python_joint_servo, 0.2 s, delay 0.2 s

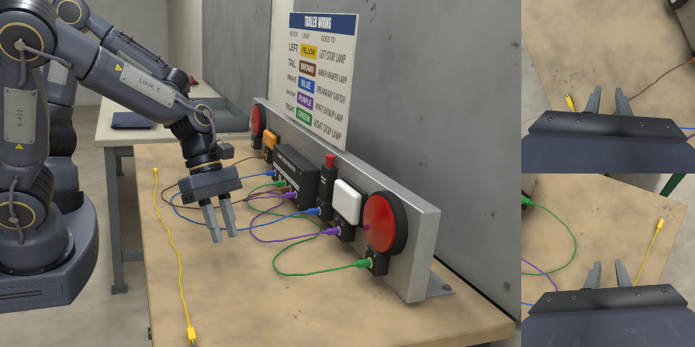R joints 3 11 3 113 -57 57 95, 430 -350 98, 20 -41 -89, -90 -44 0, 26. L joints -38 19 -33 110 -45 54 95, 449 281 100, 21 41 -89, 89 -46 0, 26. Torso joints 457. Base. Camera 261 -1113 496, 28 90 -33, 96 -28 4
right.servo_j([0.053, 0.188, 0.055, 1.969, -0.994, 0.989, 1.654])
right.gripper.move(0.026)
left.servo_j([-0.662, 0.327, -0.578, 1.927, -0.791, 0.940, 1.655])
left.gripper.move(0.026)
torso.move(0.457)
base.move(0.000, 0.000, 0.000)

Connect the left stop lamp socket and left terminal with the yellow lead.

right.servo_j([0.179, 0.136, -0.072, 1.981, -0.984, 0.965, 1.730])
left.servo_j([-0.743, 0.296, -0.624, 2.037, -0.787, 1.033, 1.967])
